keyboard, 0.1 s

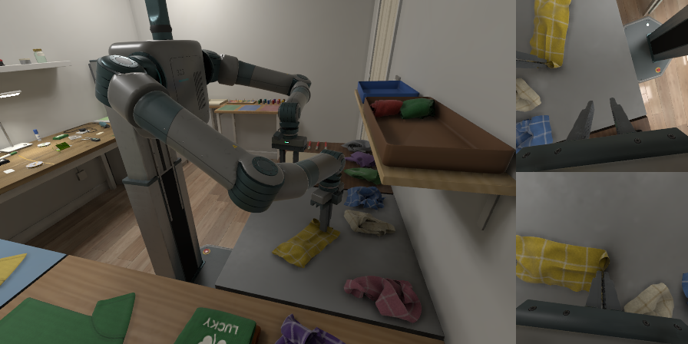R 208 595 694, 0 100 0, 72 1 69, 4. L 102 484 896, 0 100 0, -90 0 44, 38. Camera 1377, -2 46 89, 100 5 0

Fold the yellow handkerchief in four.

R> d2 w2 z13
